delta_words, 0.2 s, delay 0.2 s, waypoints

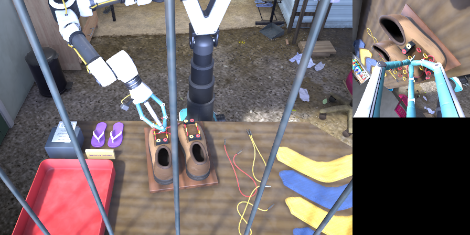R -70 889 800, 44 87 -22, -27 37 89, 1, tips 0 -9 199, 3 3 199, -6 4 198. Base. Camera 1835, -1 72 69, 100 2 0

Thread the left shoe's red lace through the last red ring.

R left 4 down 6 near 4 cw 3 close 1t500506498i494495497m506495497 B500500500
